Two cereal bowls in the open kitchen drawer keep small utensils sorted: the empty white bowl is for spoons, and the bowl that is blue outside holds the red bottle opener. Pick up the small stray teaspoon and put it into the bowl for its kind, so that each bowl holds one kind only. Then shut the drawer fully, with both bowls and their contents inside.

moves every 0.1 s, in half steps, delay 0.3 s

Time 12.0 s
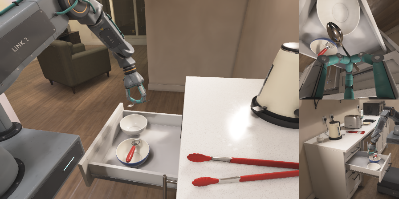C530 R485609422528593476596475515002t500493633i511506633m493504633e443497382

R496538501
hold
hold
hold
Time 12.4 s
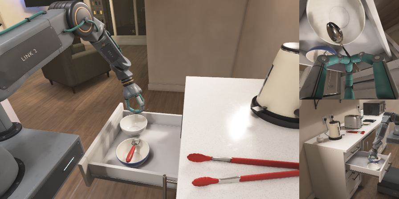C530 R484623424532590472594471514002t500493633i511506633m493504633e441510388

hold
hold
hold
R502498498
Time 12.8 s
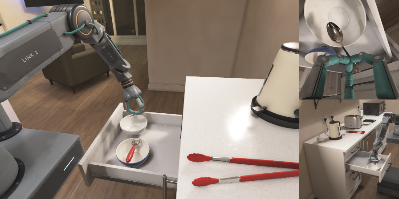C530 R483624424533590472594470514002t500493633i511506633m493504633e441513389

hold
R504498497
hold
hold
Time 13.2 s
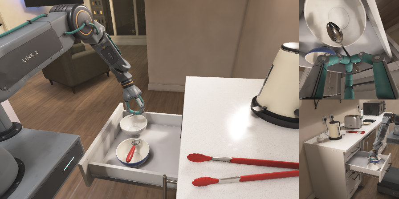C530 R483624424533590472594470514002t500493633i511506633m493504633e441513389

R500498498
hold
hold
R500506498
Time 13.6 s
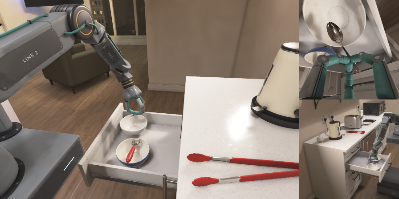C530 R484624424533590472594470514002t500493633i511506633m493504633e441513389

R500518498
R502538498
R502556498498498500500
R502568498
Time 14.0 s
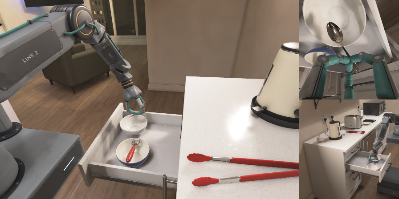C530 R484625424533590472594470514002t500493633i511506633m493504633e441513389

R499572496
R500564498
R500552498
R500538498502500500500
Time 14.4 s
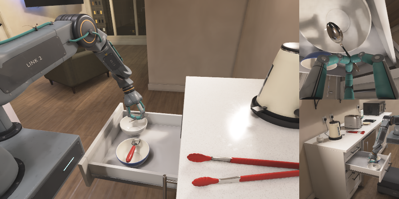C530 R484635424533590471594470515002t500493633i511506633m493504633e442522391

R500528498
R500516498t500500498i496498497m503499497
Rt500494499i500500498m497502498
Rt500490500i503502499m493505499
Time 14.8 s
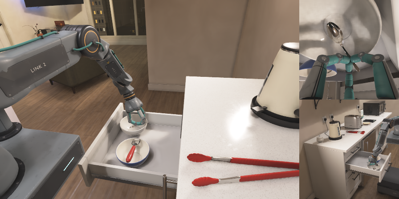C530 R484642424533590471594470515002t500493633i511506633m493504633e443528392

Rt500490501i504503500m492506500
hold
Rt500498500m497502501
hold
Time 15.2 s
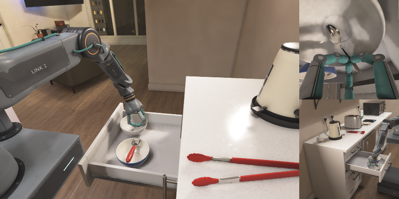C530 R484644424533590471594470515013t500485633i513507632m488507632e443529392

hold
hold
R496488503
R491474509500502500500
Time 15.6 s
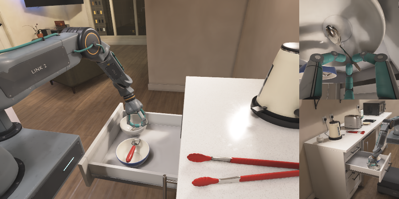C530 R484644424533590472594470515019t500483633i515508633m485509633e443529392

R480446517
R469420523
R449400522502500500500
R425396515504500499500
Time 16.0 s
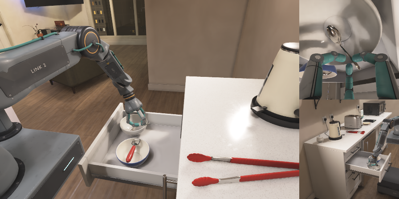C530 R483641425533590471594470515019t500483633i515508633m485509633e442527392

R401412499508500497500
R380434482512500496500
R367456465514500496500
R362472454516500496500
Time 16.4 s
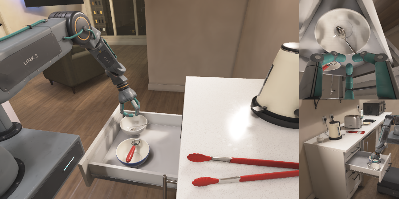C530 R475627428534590473594469514019t500483633i515509633m485509633e437517392

R359480448516500496500
R358484447516500496500
R361492448516502496500
R369506449516502496500
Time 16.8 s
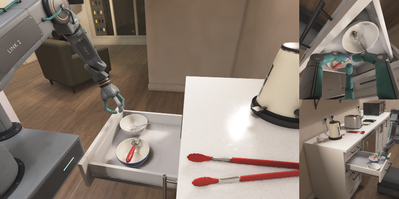C530 R455620423536591480593465512019t500483633i515509633m485509633e425502390

R399540459514502498500
R432574468510500499500
R467600481
R490608487504500499500
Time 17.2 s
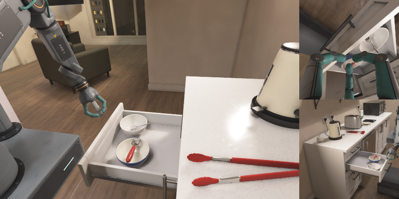C530 R433620416539591488592462509019t500483633i515509633m485509633e410493388

R501592494
R503568495
R504540497
hold
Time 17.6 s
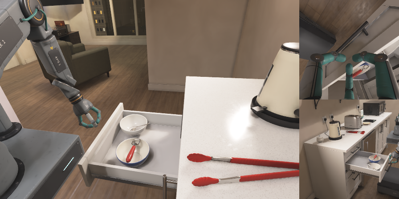C530 R428637413540591490592460507019t500483633i515508633m485509633e403505394

hold
hold
hold
R509498495
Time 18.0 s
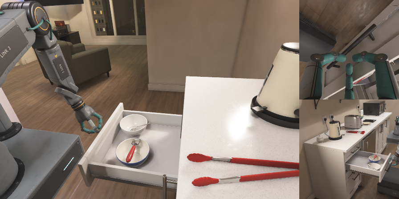C530 R428642413540591491592460507019t500483633i515509633m485509633e403509395

R517498493
R529498490502498500500
R537498488
R549500487502500498500
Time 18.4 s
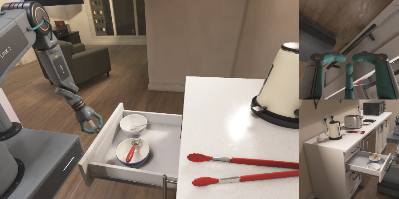C530 R429642413540591491592460507019t500483633i515509633m485509633e404509395

R564500484499500494500
R586502479499500490500
R604504476498500488500
R617504472498500486500m499504501
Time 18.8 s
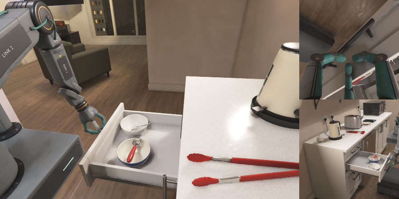C530 R434642412541591492591460507018t500483633i515508633m486506632e407509395

R623504471498498486500
R627504471498498486500
R627504471498498484500m499505502
R627502473498500484500m498505502
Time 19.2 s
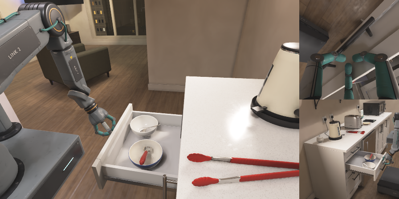C530 R449642408547588490588454507017t500483633i515509633m486506632e416510395

R627502473498500484500m498506502
R627502473498500484500m498506502
R627502473498498484500
R625502471498498484500
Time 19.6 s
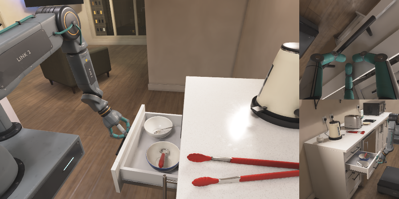C530 R471643404554583488584446508018t500483633i515509633m486507632e432514393

R625502471498498484500
R625502471496498484500m498506502
R625500473496500484500
R625500471498500486500
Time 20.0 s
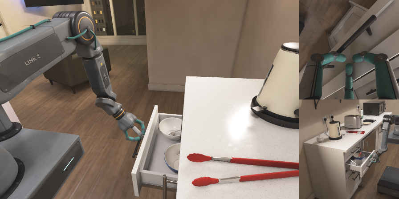C530 R488643400560579488580441509018t500483633i515509633m485508632e441517390

R625498473499500490500
R625498471
R621498472499498496500m499505502
R608498476
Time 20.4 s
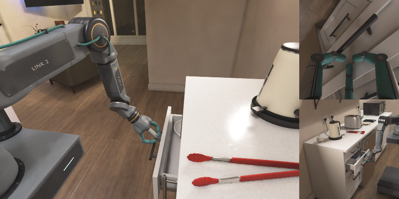C530 R510644396566573486575434510019t500483633i515509633m485509633e456522384

R590498480
R568498484
R551498488m499503501
R541498490m499502501
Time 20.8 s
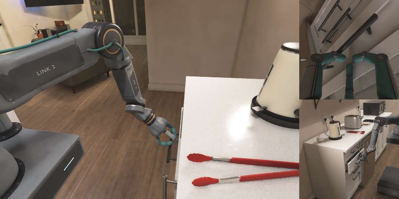C530 R527644392568572486574433510019t500483633i515509633m485510633e466525378

R537498490m499501501
R531498493
R527498494m499500500
Rm500499499
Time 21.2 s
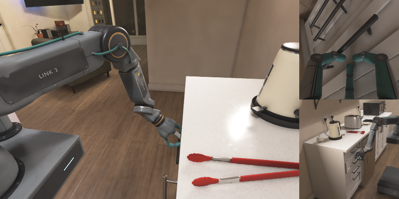C530 R535644390568572486574433511020t500483633i515509633m485511634e470527375

R514500496m500501500
hold
hold
Rm499506503
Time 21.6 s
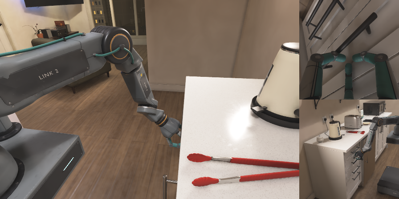C530 R537643390568572485573433511017t500483633i515509633m486506631e472527374

R506502497m498507503
R504502497
R496500499m497508504
R484498502t500494500i505503500m492512504
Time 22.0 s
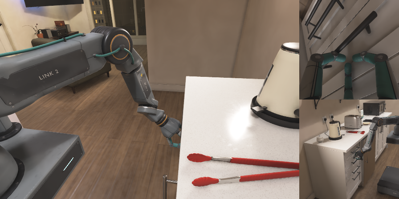C530 R537643390568571485573432511016t500483633i515509633m487505631e472527374

R461492508t500486501i511507500m483517503
R439482511m481517501
R420472516m486510500
R410464518t500498499m497498499
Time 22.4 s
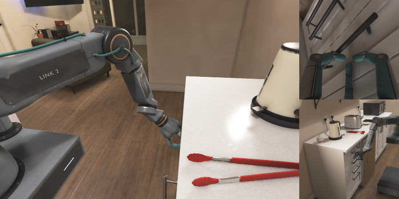C530 R536643390568572486573433510029t500477633i519511633m482513634e471527374

R408458518m503494499
R411458515i501500500m505493499
R429464513
R449472508
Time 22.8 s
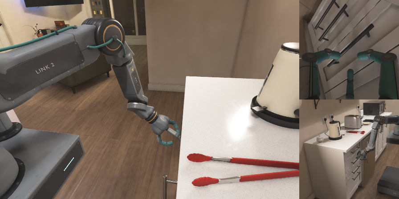C530 R523639393568572486573433511048t500469633i526515633m470519633e463520379

R470482504
hold
hold
R498498498
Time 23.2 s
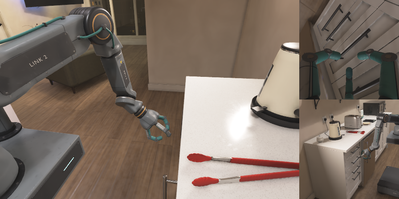C530 R514634395568572486573433511045t500470633i526515633m474515633e458515381

hold
hold
hold
hold
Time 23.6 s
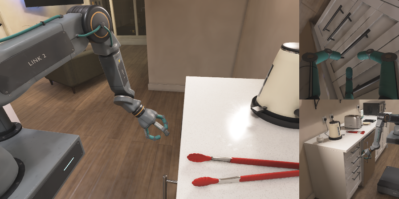C530 R512634395568572486574433511045t500470633i526515633m474515633e456514382

hold
hold
hold
hold
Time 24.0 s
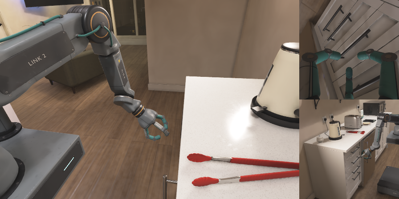C530 R512634395568572486574433511045t500470633i526515633m474515633e456514382

hold
hold
hold
hold
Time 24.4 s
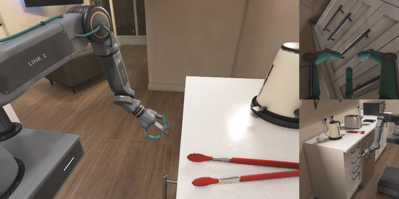C530 R512634395568572486574433511045t500470633i526515633m474515633e456514382

hold
hold
hold
hold
